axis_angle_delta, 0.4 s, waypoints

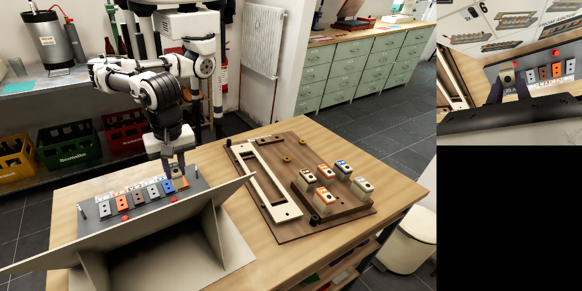R 653 -291 164, 0 1 -100, -13 -99 -1, 25. Base. Camera 1094 -418 579, -69 41 -60, 51 86 -1

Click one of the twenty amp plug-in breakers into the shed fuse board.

position: -6.1 -13.5 -1.1; rotation: -0.22 -0.04 0.97 2.7; gripper: 0.0
base: 0.0 0.0 0.0
